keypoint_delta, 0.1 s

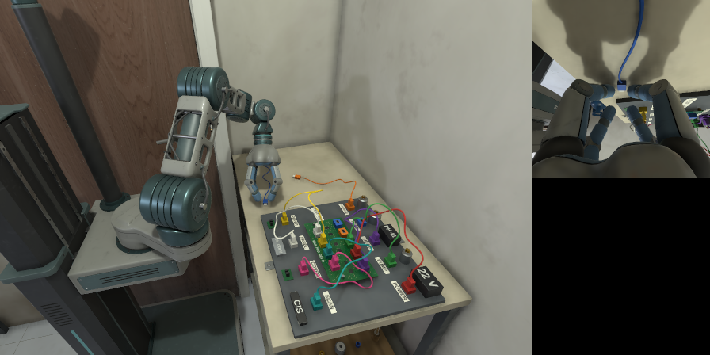R -30 525 679, -1 82 -57, 70 -40 -59, 36, tips 0 -28 158, 27 0 157, 0 27 157, -27 0 157. Base. Camera 562, -3 56 83, 100 5 0

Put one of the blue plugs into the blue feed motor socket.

R500511501504496494496500501t500505500i495500500m500495500r505500500 B500500500
